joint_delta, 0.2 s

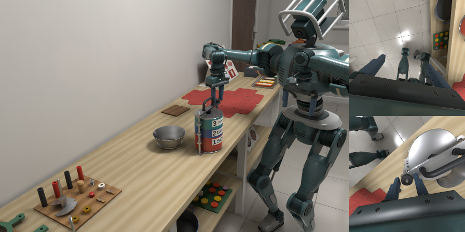R joints 103 49 -90 108 -79 96 -31, 429 -201 1029, -1 0 -100, 100 2 -1, 36. L joints 104 49 -80 130 -69 100 -97, 314 161 1061, 0 0 -100, 0 -100 0, 110. Torso joints 380. Base. Camera 1310 793 1526, -49 -77 -40, -83 55 -5

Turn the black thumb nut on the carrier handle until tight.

R489499514500493509218500 L500500500499501501500500 B500500500
